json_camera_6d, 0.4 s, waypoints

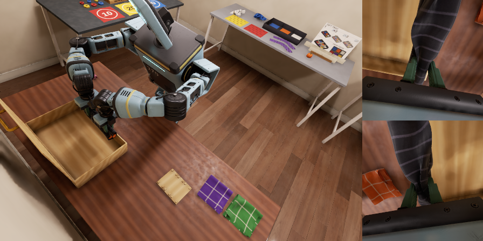R -480 -46 1039, -19 61 77, -64 52 -57, 23. L -371 39 995, -20 62 76, 62 -52 58, 25. Base. Camera 1005, 19 -62 -76
{"right": {"position": [-0.480, -0.046, 1.039], "rotation": [0.747, 0.599, -0.290, -0.637, 0.517, -0.571], "gripper": 0.023}, "left": {"position": [-0.371, 0.039, 0.995], "rotation": [-0.756, -0.591, 0.282, 0.624, -0.522, 0.581], "gripper": 0.025}, "base": [0.000, 0.000, 0.000]}

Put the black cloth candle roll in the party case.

{"right": {"position": [-0.480, -0.046, 1.039], "rotation": [0.748, 0.596, -0.292, -0.636, 0.520, -0.570], "gripper": 0.016}, "left": {"position": [-0.370, 0.039, 0.995], "rotation": [-0.755, -0.590, 0.285, 0.627, -0.525, 0.576], "gripper": 0.018}, "base": [0.003, -0.007, 0.000]}
